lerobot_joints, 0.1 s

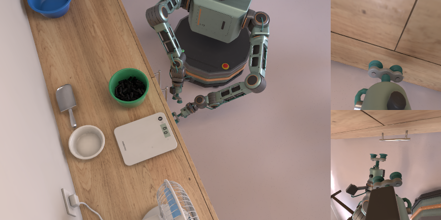R joints 122 2 38 104 27 9 40, 589 -29 368, 47 20 -86, -43 -80 -43, 40. L joints 81 21 57 84 -16 24 94, 676 -11 295, 71 -61 -36, -65 -76 0, 40. Torso joints 120. Camera 1375 213 2018, -39 -15 -91, -40 92 1
{"right_j1.pos": 121.6, "right_j2.pos": 2.4, "right_j3.pos": 38.4, "right_j4.pos": 103.5, "right_j5.pos": 27.1, "right_j6.pos": 8.9, "right_j7.pos": 39.7, "right_grip.pos": 100, "left_j1.pos": 80.7, "left_j2.pos": 20.5, "left_j3.pos": 57.0, "left_j4.pos": 83.7, "left_j5.pos": -16.1, "left_j6.pos": 24.0, "left_j7.pos": 94.0, "left_grip.pos": 100, "t1.pos": 119.6}

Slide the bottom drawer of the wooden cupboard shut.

{"done": true}
